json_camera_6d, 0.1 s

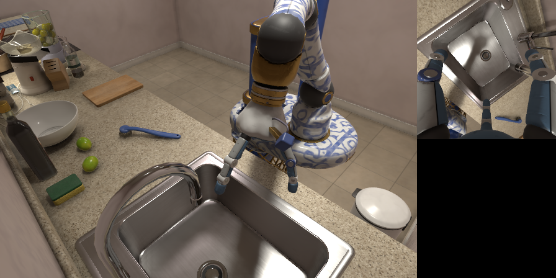R 82 69 530, -13 90 42, -94 -24 24, 142, tips 0 -82 147, 71 41 147, -71 41 147. Camera 1572, -7 -76 -64
{"arm": {"position": [0.082, 0.069, 0.530], "rotation": [-0.316, 0.367, -0.875, -0.941, -0.243, 0.237], "gripper": 0.142, "thumb": [0.000, -0.082, 0.147], "index": [0.071, 0.041, 0.147], "middle": [-0.071, 0.041, 0.147]}}

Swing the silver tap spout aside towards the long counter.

{"arm": {"position": [0.081, 0.071, 0.532], "rotation": [-0.315, 0.366, -0.876, -0.941, -0.243, 0.237], "gripper": 0.142, "thumb": [0.000, -0.082, 0.147], "index": [0.071, 0.041, 0.147], "middle": [-0.071, 0.041, 0.147]}}
